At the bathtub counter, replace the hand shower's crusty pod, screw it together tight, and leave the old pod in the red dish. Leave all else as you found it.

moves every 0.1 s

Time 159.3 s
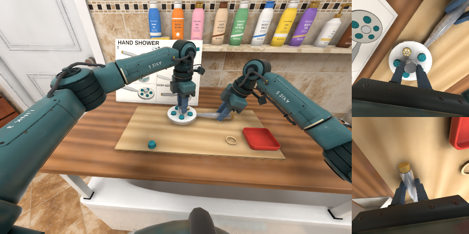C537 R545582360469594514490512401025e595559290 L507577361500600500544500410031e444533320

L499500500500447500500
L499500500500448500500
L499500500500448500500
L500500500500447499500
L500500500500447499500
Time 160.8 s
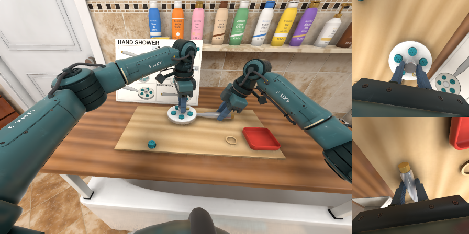C537 R545582360469594514490512401025e595558291 L507577361500600500480500598031e444533320

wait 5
L500501500
hold
hold
L500501500501500500510
hold
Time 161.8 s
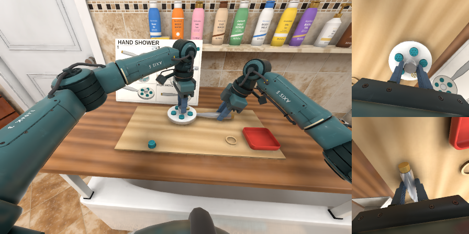C537 R545582360469594514490512401025e595558291 L507577361500600500477500597039e444533320

hold
hold
L500500500500511500500
L500500500500532500500
L500500500500547500500
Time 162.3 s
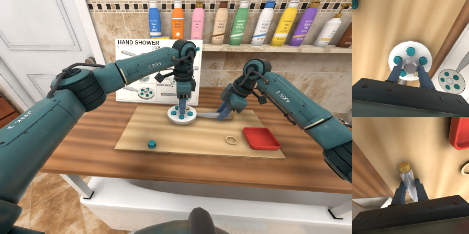C537 R545582360469594514490512401025e595558291 L507577361500600500508500600041e444533320

L500500500500552500500
L500500500500552501500
L501500500500553501500
L501500501500553501500
L500500501500552500500
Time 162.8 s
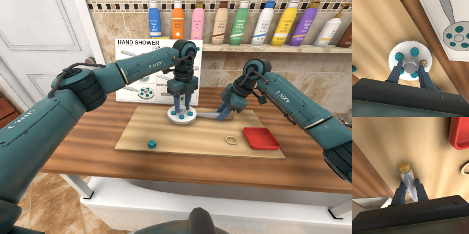C537 R545582360469594514490512401025e595558291 L507577361500600500587500549041e444533320

L500500500500552500500
L500500500500552500500
L500500500500552501500
L500500500500552501500
L500500500500553500500
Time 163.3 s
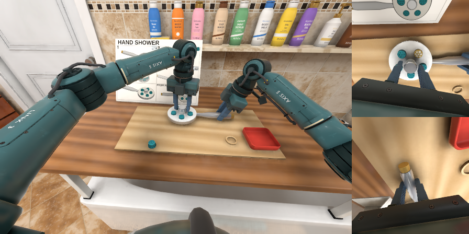C537 R545582360469594514490512401025e595558291 L507577361500600500589500455041e444533320

L500501500500552500500
L500501500500552500500
L500500500500553500500
L500500500500553500500
L500500500500553500500
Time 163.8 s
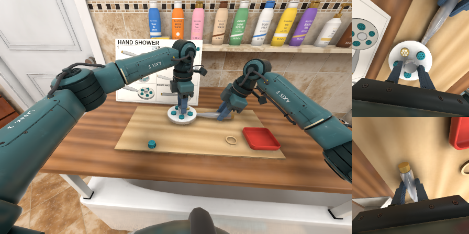C537 R545582360469594514490512401025e595558291 L507577361500600500512500401041e444533320

L500500500500552501500
L500500501500552501500
L500500501500552500500
L500500500500552500500
L500501500500553500500
